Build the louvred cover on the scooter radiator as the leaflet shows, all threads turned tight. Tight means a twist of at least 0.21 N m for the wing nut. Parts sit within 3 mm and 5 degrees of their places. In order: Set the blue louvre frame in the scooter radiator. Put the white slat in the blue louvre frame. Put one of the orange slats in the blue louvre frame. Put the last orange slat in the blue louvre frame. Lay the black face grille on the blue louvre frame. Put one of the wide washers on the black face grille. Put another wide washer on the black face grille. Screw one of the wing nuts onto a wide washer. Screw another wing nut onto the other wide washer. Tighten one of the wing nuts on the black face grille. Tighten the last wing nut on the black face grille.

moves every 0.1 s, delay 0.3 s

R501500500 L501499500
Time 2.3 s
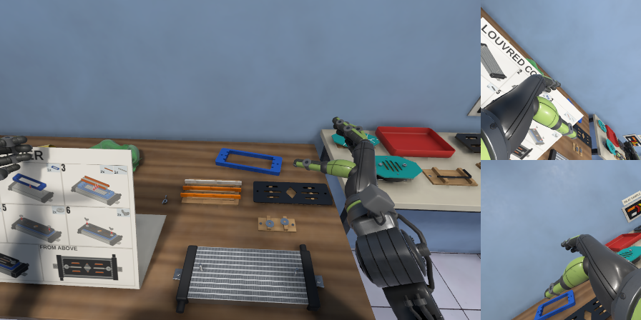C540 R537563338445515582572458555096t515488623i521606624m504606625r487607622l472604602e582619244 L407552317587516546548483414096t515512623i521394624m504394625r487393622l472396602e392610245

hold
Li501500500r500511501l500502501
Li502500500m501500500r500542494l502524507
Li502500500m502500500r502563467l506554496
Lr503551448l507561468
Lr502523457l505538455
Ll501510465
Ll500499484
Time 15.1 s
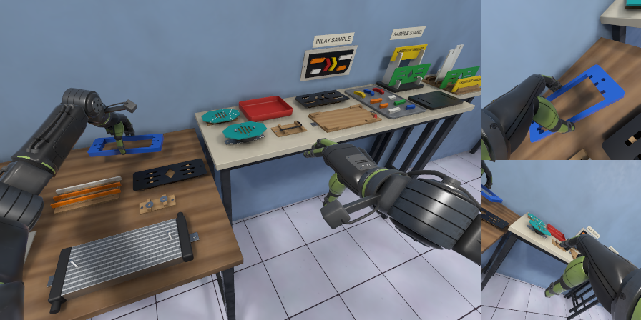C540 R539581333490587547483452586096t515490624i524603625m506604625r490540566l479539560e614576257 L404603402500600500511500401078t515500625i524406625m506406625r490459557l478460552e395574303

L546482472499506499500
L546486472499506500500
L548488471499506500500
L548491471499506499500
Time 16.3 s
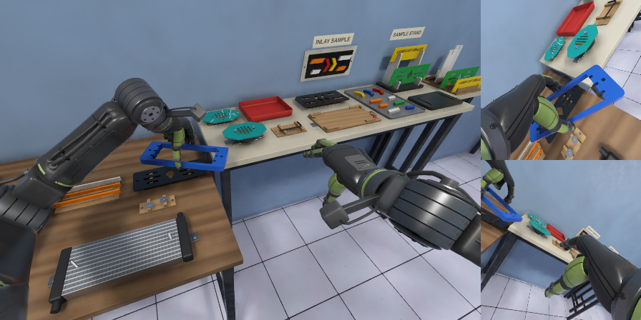C540 R539582333490587547483452586096t515490624i524603625m506604625r490540566l479539560e614576257 L464591367500600500485500401078t515500625i524406625m506406625r490458556l478459551e403579308

L546511472500505499500
L543510473500505499500
L540509475499505500500
L531507481500504500500
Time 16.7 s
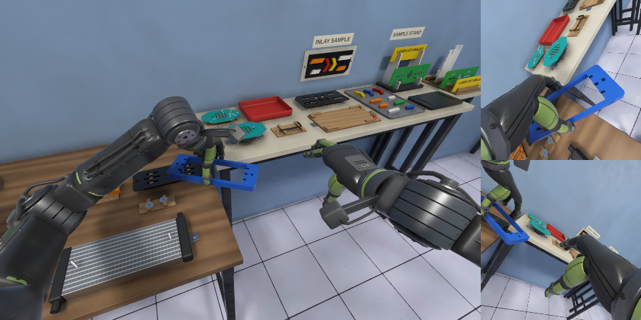C540 R539582333490588547483452586096t515490624i524603625m506604625r490540566l479539560e614576257 L484595355500600500478500403078t515500625i524406625m506406625r490458556l478459551e415585312

L520504487
L509501493
hold
hold
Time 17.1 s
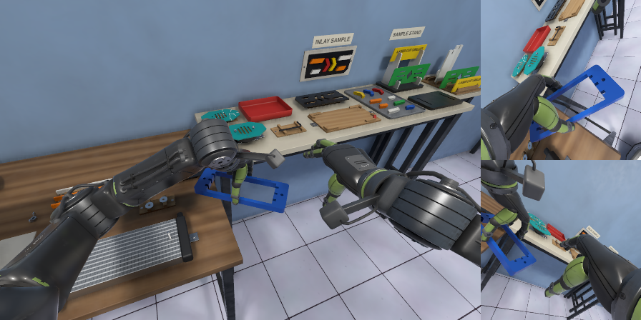C540 R539582333490587547483452586096t515490624i524603625m506604625r490540566l479539560e613576257 L499599346500600500472500404078t515500625i524406625m506406625r490458556l478459551e425588314

hold
hold
hold
L499500500
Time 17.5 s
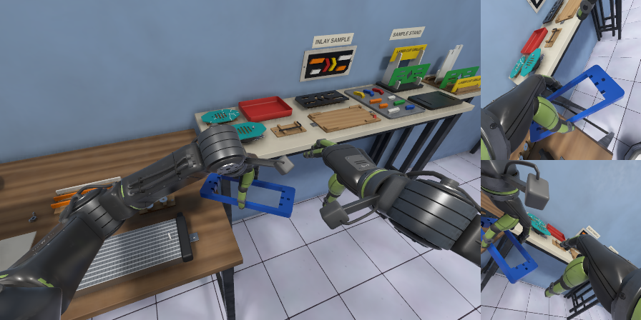C540 R539582333490587547483452586096t515490624i524603625m506604625r490540566l479539560e614576257 L501600345500600500471500404078t515500625i524406625m506406625r490458556l478459551e426588315

L498500500
hold
hold
Lt502478500i499511501r500499500
hold
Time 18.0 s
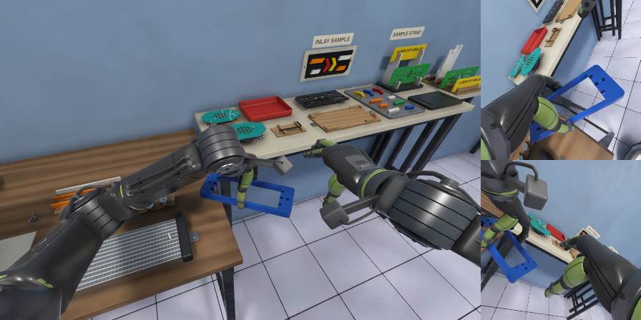C540 R539582333490587547483452586096t515490624i524603625m506604625r490540566l479539560e614576257 L500600345500600500471500404078t515500625i524406625m506406625r490458556l478459551e426589314

B500500507
B500500519
B500501533
B500501544
B500501554
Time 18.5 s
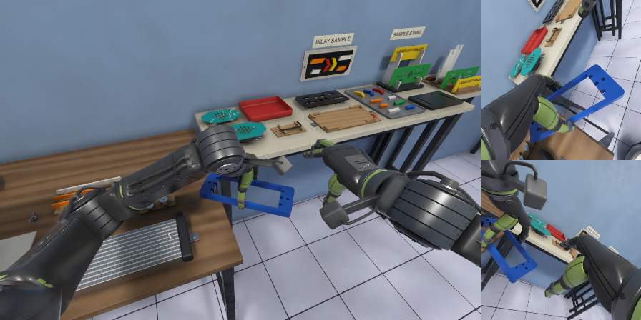C540 R539582333490587548483451586096t515490624i524603625m506604625r490540566l479539560e613576258 L500600345500600500471500404078t516500625i524406625m506406625r490457556l478459551e424589314

B500501563
B500501570
B500501574
B500502576
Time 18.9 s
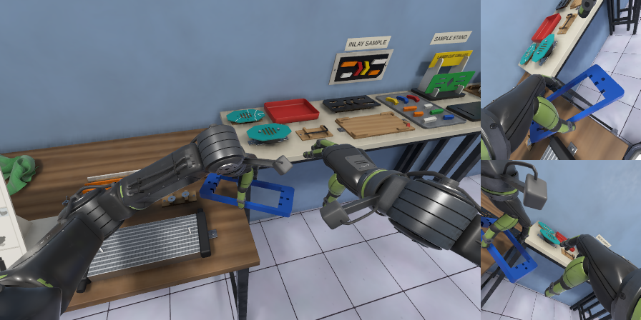C540 R539582333490587547483452586096t515490624i524603625m506604625r490540566l479539560e612576260 L500600345500600500471500404078t516500625i524406625m506406625r490457556l478459551e423589312

Lt500479500 B500502574
B500501571
B500501566
B500501557
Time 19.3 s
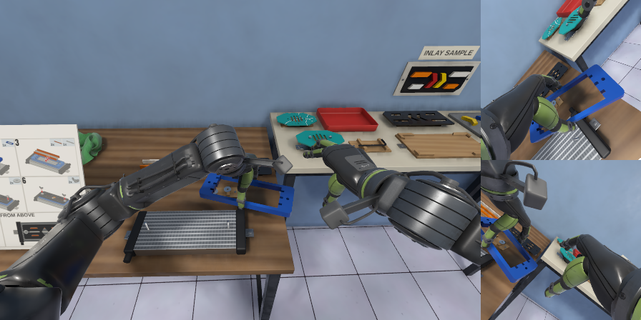C540 R539582333490587547483452586096t515490624i524603625m506604625r490540566l479539560e612576260 L500600345500600500471500404078t516500625i524406625m506406625r490457556l478459551e423589312

B500501547
B500501535
B500501524
hold
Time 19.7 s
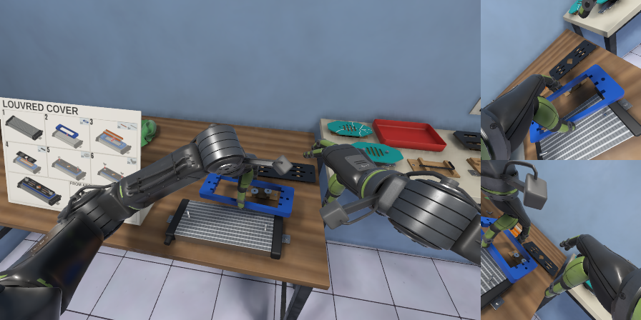C540 R539582333490588547483452586096t515490624i524603625m506604625r490540566l479539560e613576259 L500600345500600500471500404078t516500625i524406625m506406625r490457556l478459551e424589313

hold
Lt499479500
hold
hold
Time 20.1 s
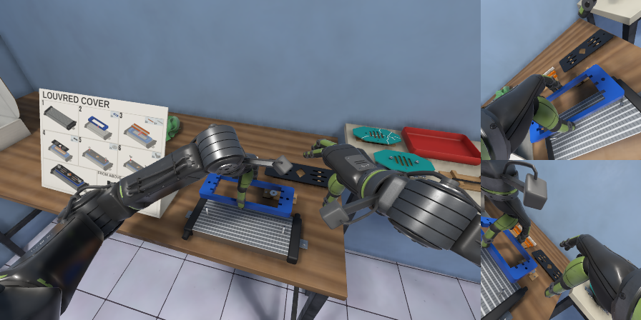C540 R539582333490588547483452586096t515490624i524603625m506604625r490540566l479539560e614576257 L500600345500600500471500404078t516500625i524406625m506406625r490457556l478459551e426589314

hold
R503507496 L497503486
R508516492 L495507473
R512524489 L494509470500501500500
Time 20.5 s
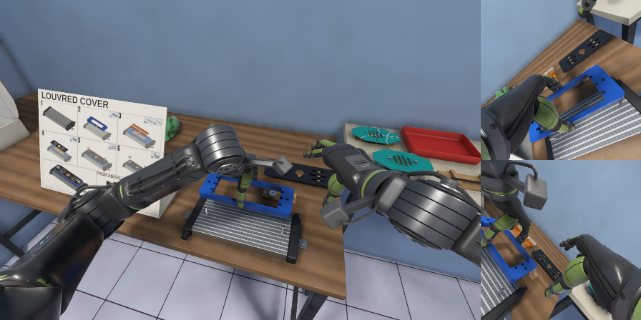C540 R539582333490587547483452586096t515490624i524603625m506604625r490540566l479539560e614576257 L500600345500600500471500404078t515500625i524406625m506406625r490457556l478459551e425589314

R515529487 L495508474e492502496
R515530487 L497504485e494498499
R514528489500501500500 L499500495499500500500
R511522491
